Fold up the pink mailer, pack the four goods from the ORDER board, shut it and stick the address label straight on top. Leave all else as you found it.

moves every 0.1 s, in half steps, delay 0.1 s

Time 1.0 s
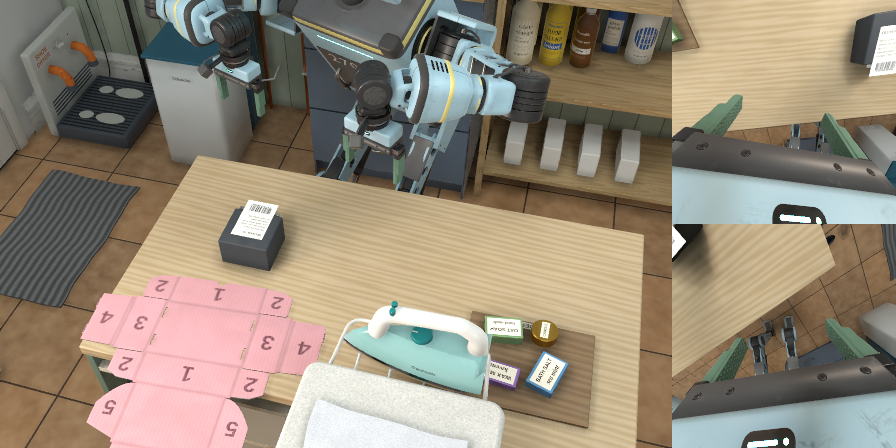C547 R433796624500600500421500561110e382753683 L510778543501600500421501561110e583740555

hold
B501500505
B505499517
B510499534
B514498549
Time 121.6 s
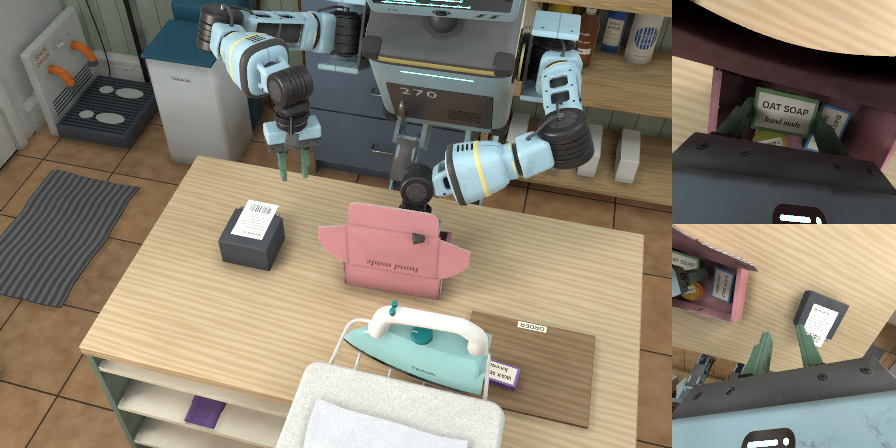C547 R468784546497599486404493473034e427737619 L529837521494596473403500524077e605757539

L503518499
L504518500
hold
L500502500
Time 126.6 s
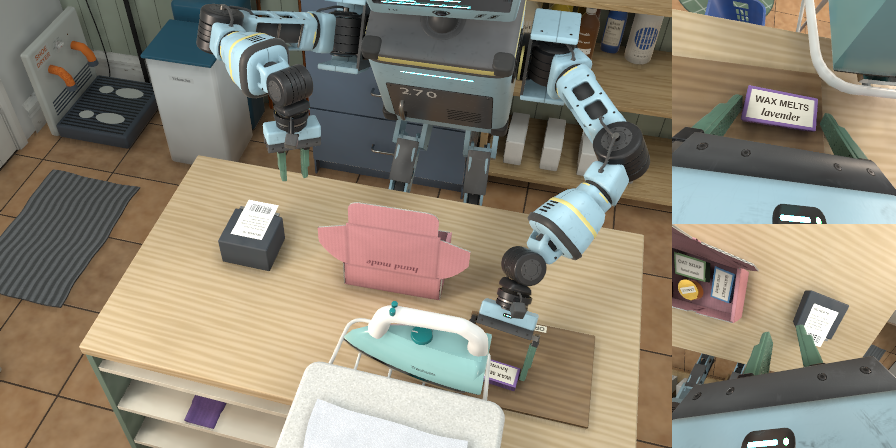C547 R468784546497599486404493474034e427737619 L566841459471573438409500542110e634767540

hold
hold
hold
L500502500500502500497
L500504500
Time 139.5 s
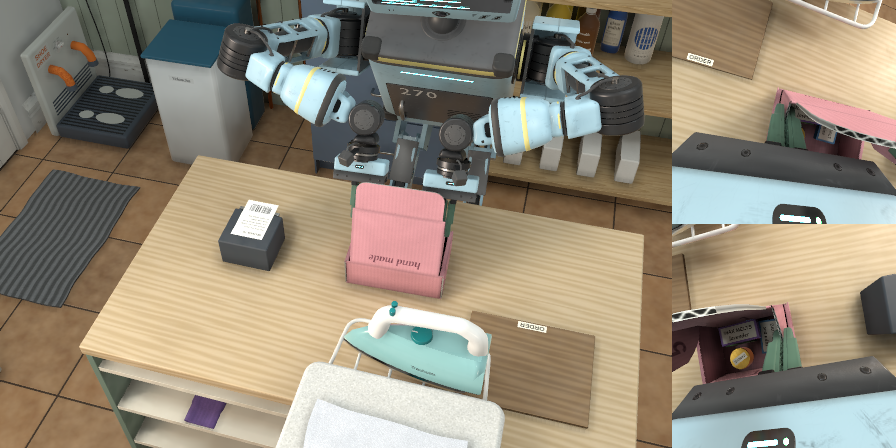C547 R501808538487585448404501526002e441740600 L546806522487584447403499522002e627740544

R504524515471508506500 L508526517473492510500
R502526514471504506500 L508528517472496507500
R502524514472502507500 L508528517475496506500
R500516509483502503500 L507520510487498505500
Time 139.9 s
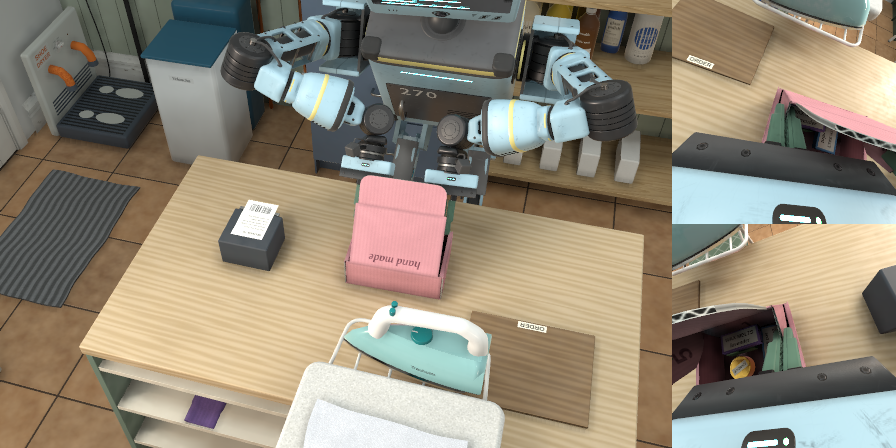C547 R502813542480566428405505531002e444746595 L546810527483566427402495519002e621743542

L505512504497498501500
hold
hold
R497500501503500499514
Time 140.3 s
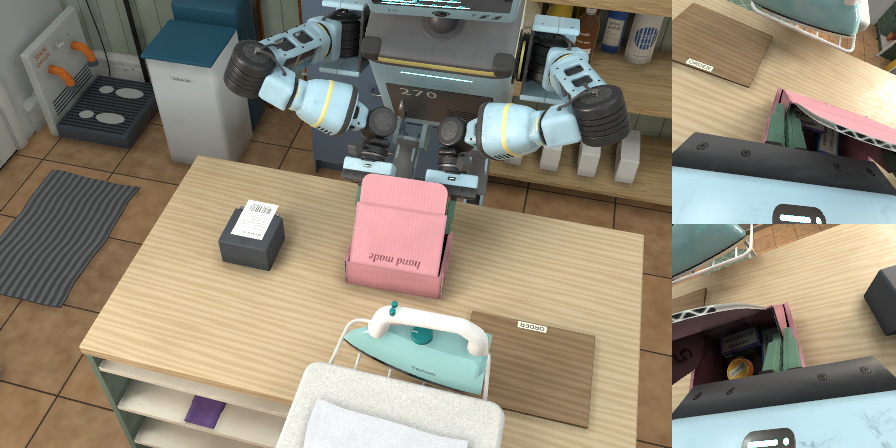C547 R503814542479562424405505531002e444747594 L547811527482562423402494518002e620744541

hold
R502500501
L503508499
hold
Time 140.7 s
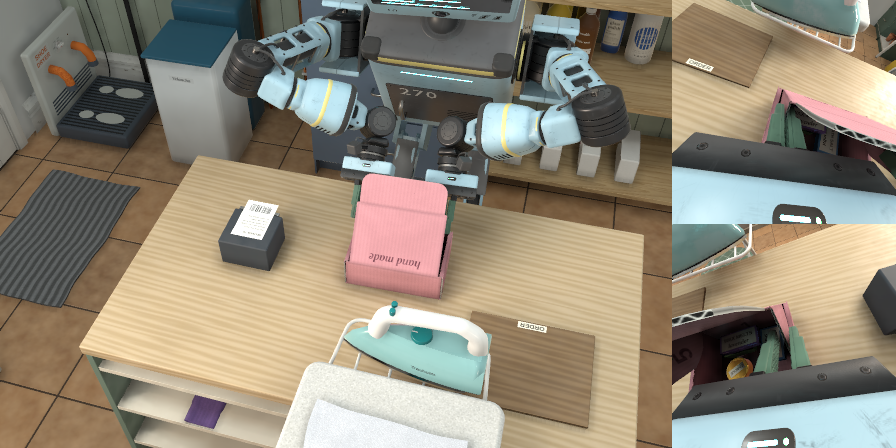C547 R502814543479563425405505531016e444747594 L547811527482561423402494518002e620744541

hold
R501496503
R508478526
R512456552501502498500e501464512
R493448554505504494500
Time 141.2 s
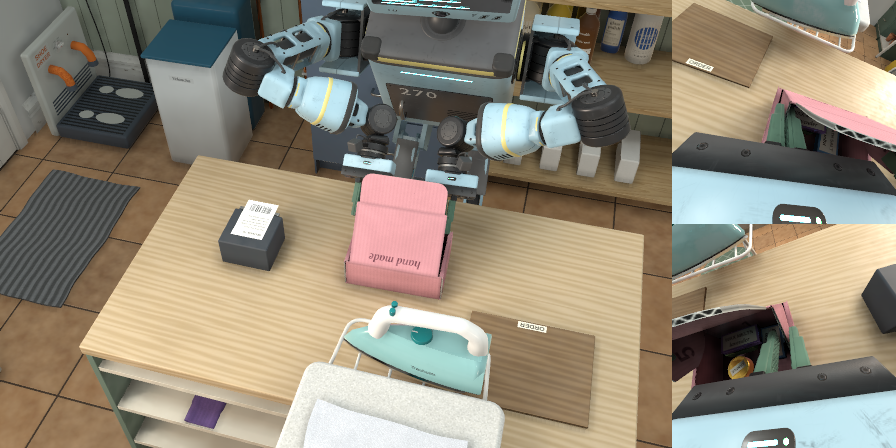C547 R503812545479563425405505531016e444745595 L547811527482561423402494518002e620744541

R464450541509506489500
R434458520515510483500
R419466500519514478500
R431480483520518476500
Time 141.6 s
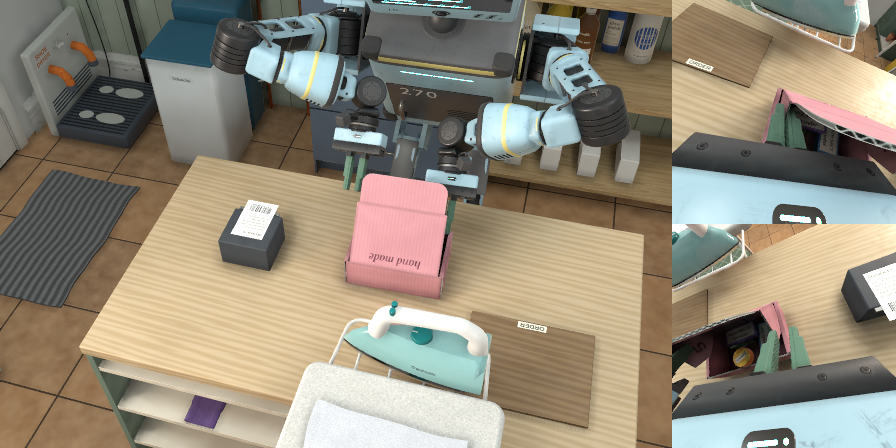C547 R496802554481569430407511536016e434739607 L547811527482561423402494518002e620744541

R453494472517522477500
R467502461516524479500
R470506455516526479500e503502495
R473508453517526477500
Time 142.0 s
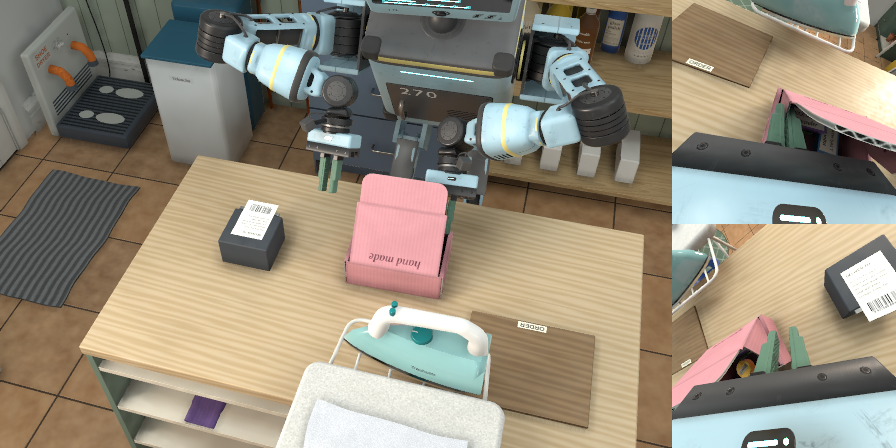C547 R484799548484581444417520552016e426741617 L547811527482561423402494518002e620744541

R479508451516526479500
R484510449515526481500
R487514448513528482500
R492518446510530483500
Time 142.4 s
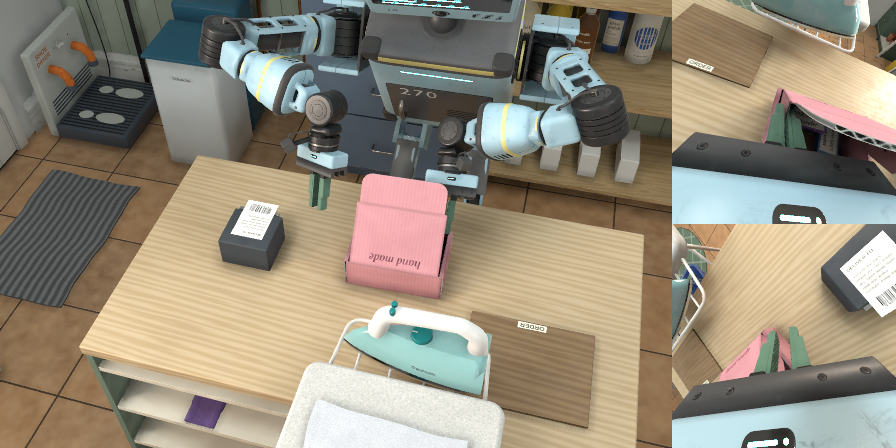C547 R479801538488590457433524570016e428743613 L547811527482561423402495518002e620744541

R499520445509532484500
R504522444511532485500
R508522444511532485500
R517522448509532486500e541510453
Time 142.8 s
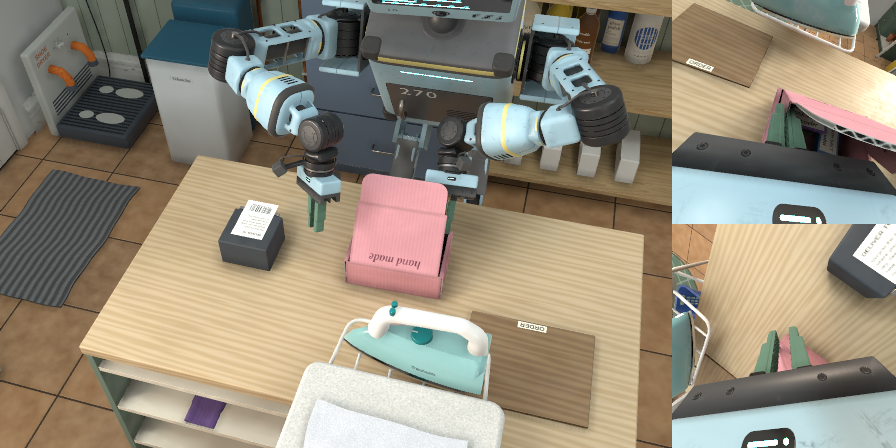C547 R479805526491594468454524586016e435746603 L547811527482561423402495518002e620744541

R531522452507532485500e547510451
R547522460501534487500e547510456
R563524468498536490500
R577524472497536492500
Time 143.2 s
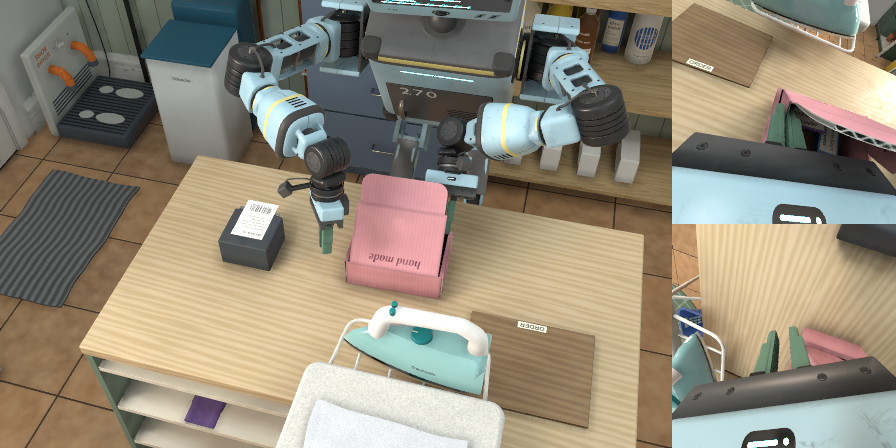C547 R485810516494597475480523595016e444749593 L547811527482561423402495518002e620744541

R586524476497534492500
R587526478496534489500
R583524479496534489500
R569526483497530492500
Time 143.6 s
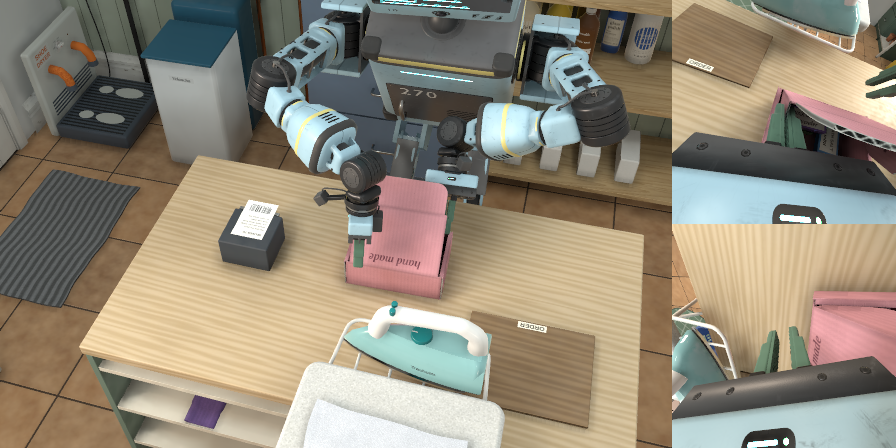C547 R503816511494597475507525596016e458751584 L547811527482561423402495518002e620744541

R555528490498522495500
R539536501
R529538509500502500500
R516524508
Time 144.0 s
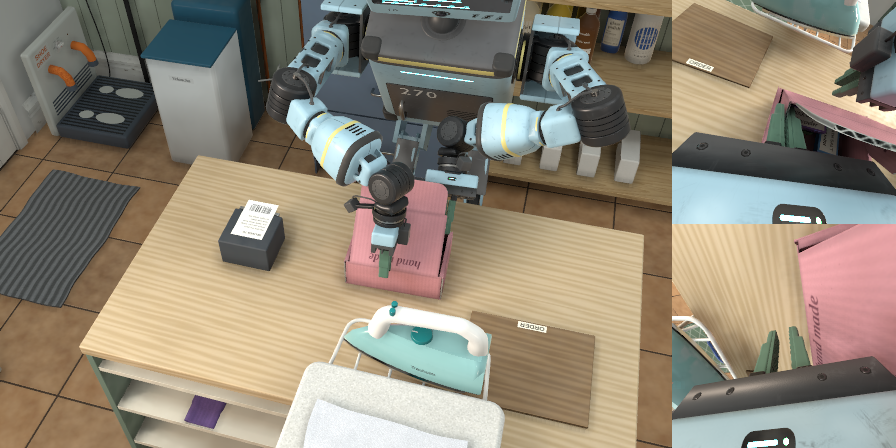C547 R517823509494597475524526594016e468756579 L547811527482561423402495518002e620744541

hold
hold
R500502500500500500484 L502504501503500499540
L500500500500500500540
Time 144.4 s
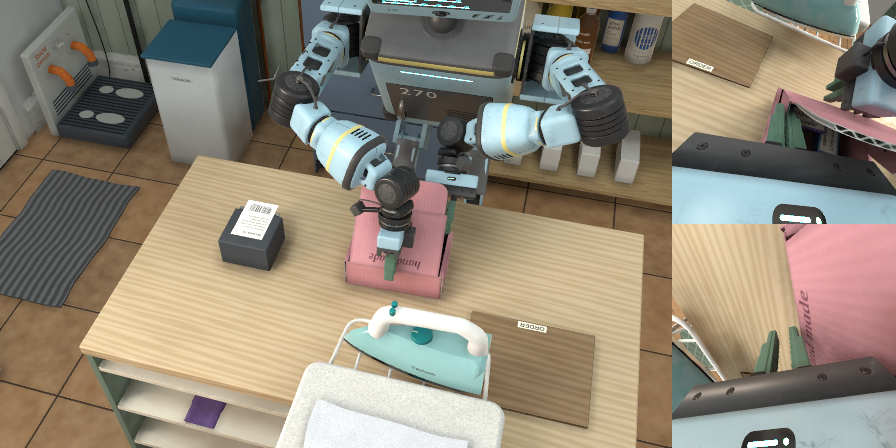C547 R518825510494597475524526594015e468757578 L547811527482561423402495518002e620744541

L499500502500500500540
R500500500 L499496506502500501533
L506478529
L517460554505498498500
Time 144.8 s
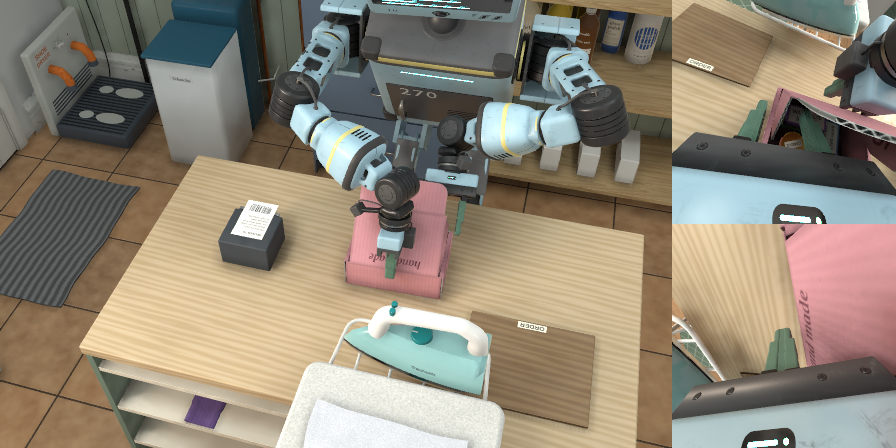C547 R518825510494597475524526594000e468757578 L547811529482561423402494518050e620744541

L526464558512500497500
L532482546520504494500e541474510
L537500530529508494500e560484514
R500502500 L536508521535508492500e569496512
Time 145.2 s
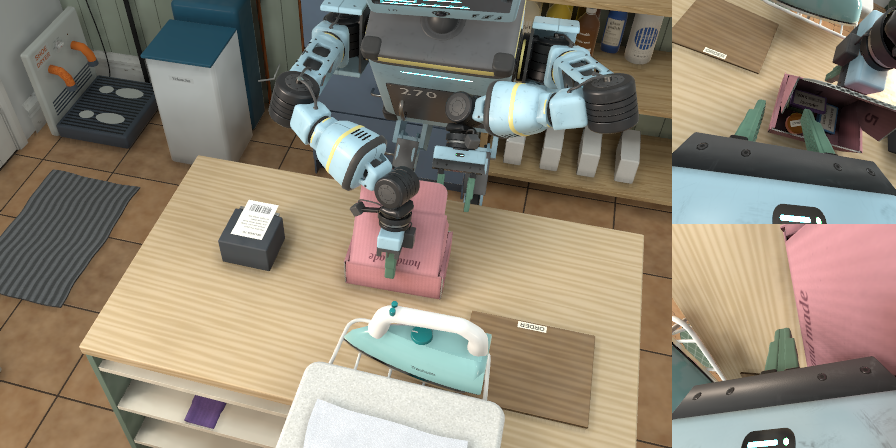C547 R518825510494597475524526594000e468757578 L553805540483570431402495520050e624738544

R501510498 L532512521535508492500
R499518497 L528512526536508493500
R499526497e503508499 L518512533538508493500
R499526497e506508496 L507510538537506495500
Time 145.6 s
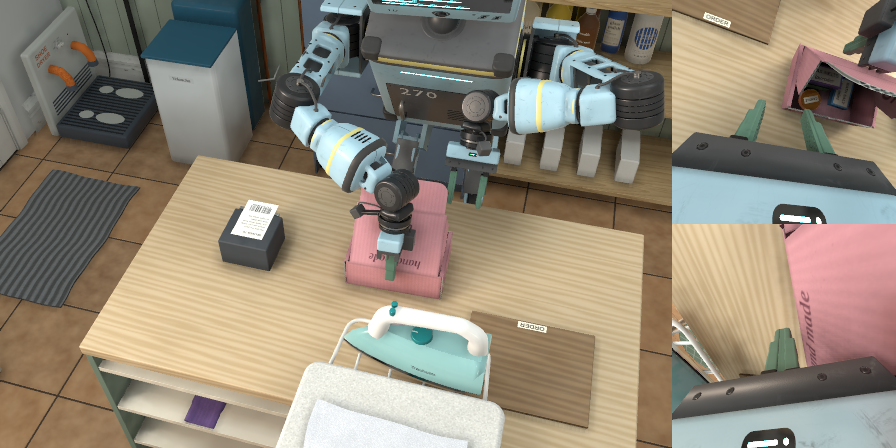C547 R518827510494597476524525594000e468758578 L559807545483587453403494524050e637739546

R501526498e503508499 L494510546537504497500
R498526499 L486508551538504500500
R499526497 L477506551538504498500
R499526497 L468506547536504499500
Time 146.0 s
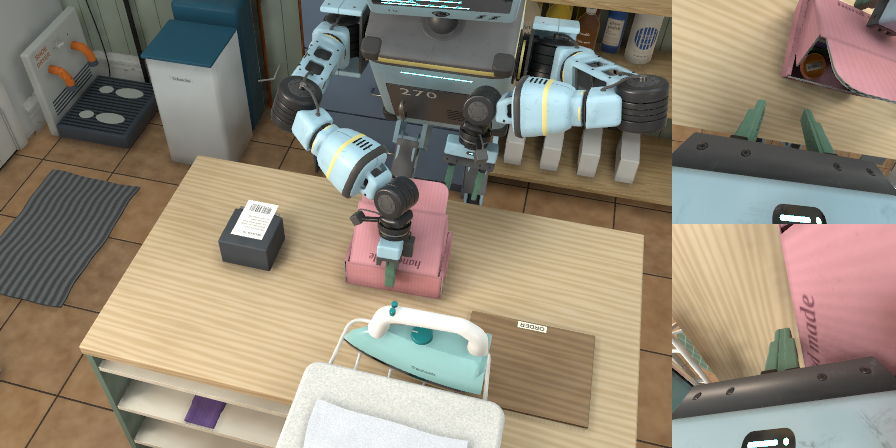C547 R518832509494597476524525594000e469760578 L557809557484597484404488525050e639742545

R499528497 L446506541526502501500e447502487
R497528497 L427506535514502502500
R497528497 L415506527508502502500
R497526497 L417508521507500503500
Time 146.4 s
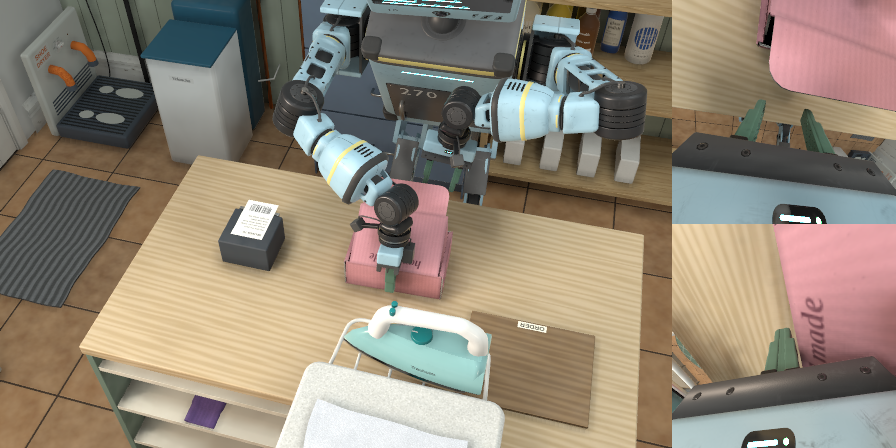C547 R518837509494597476524525594000e470763577 L542810564483599497404484525050e624743542

R499520497 L448504512
L483502503502500501500
hold
hold
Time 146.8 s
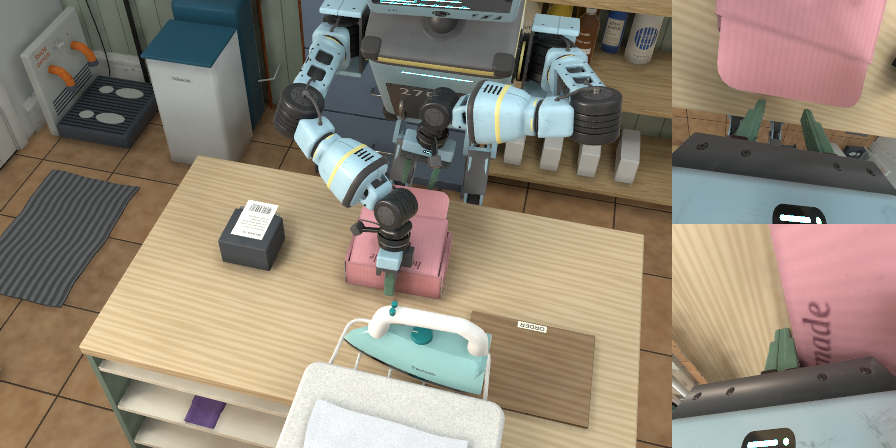C547 R518839509494597476524525594000e470764577 L535811566482598500405483525050e617744541

hold
hold
L501500498
L502500496
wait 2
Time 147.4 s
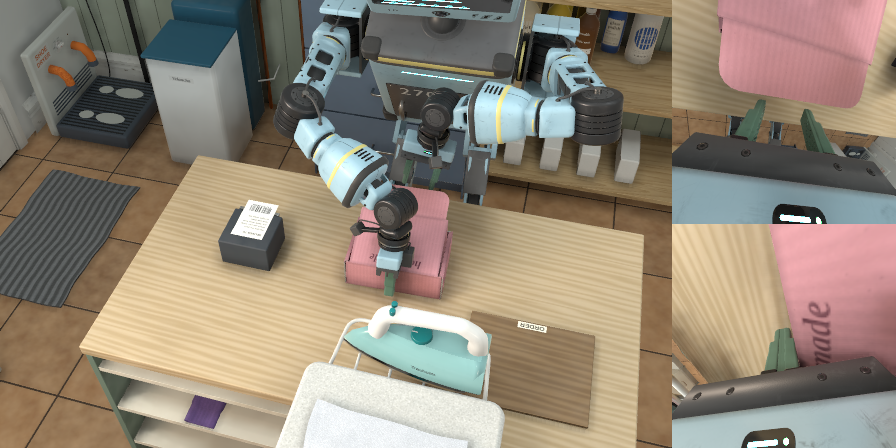C547 R518839509494597476524525594000e470764577 L536811566482598499405483525050e617744541

hold
L498506495
R500504500 L496514489
L496516485
L496514485
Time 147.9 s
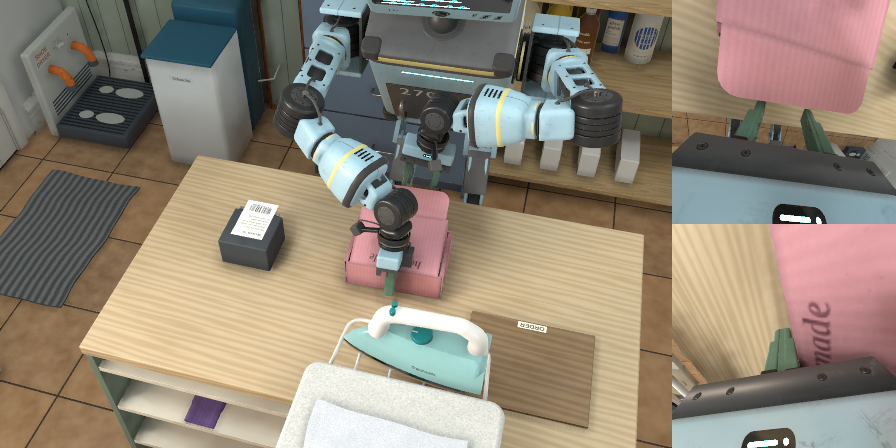C547 R518839509494597476524525594000e470764577 L535813564482598499405483525050e617745541

R500502500 L495514482
R501498503 L493518477e498502499
R503496503 L494524475496498500500e494504499
R505494509 L496528476493496501500
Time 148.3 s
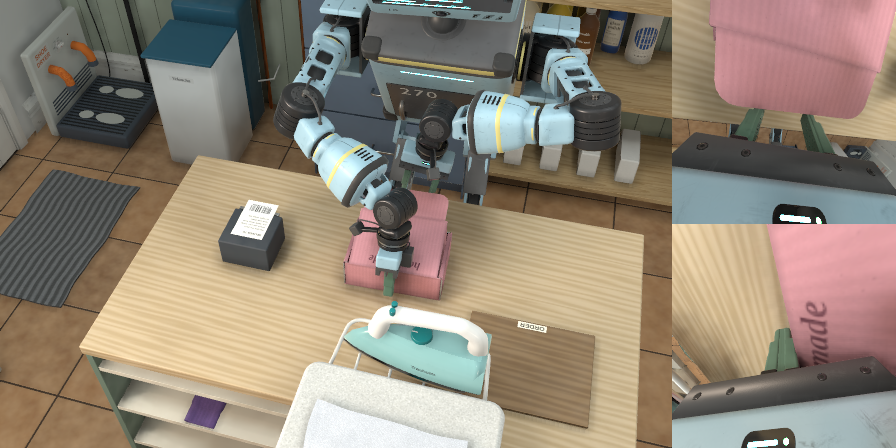C547 R517838508494597475524526594000e470764577 L535816562482598501405482526050e617747541

R508492512 L496532476
R509490513 L495530473493494501500
R508490512 L494526471490494502500
R505492509 L492520470490496502500
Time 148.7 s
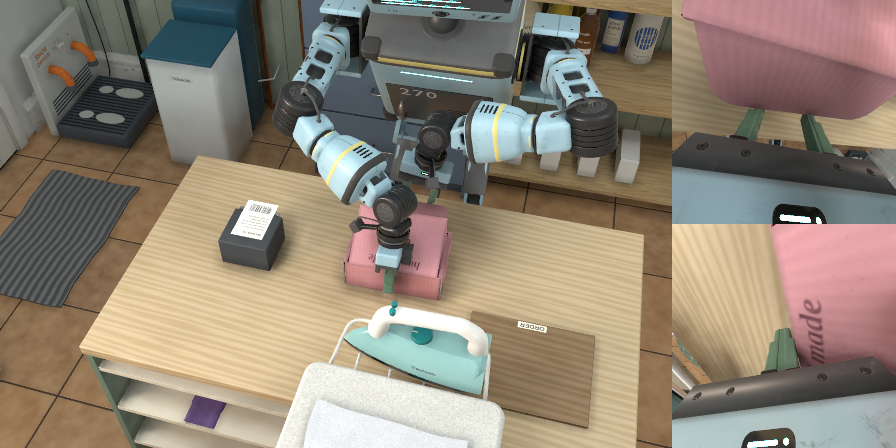C547 R518836509494597476524524594000e470762577 L534822559481598497405483526050e616749540

R504496506 L491514467488496501500
L492508465488496503500
L491502463487494505500
L491498463487494505500
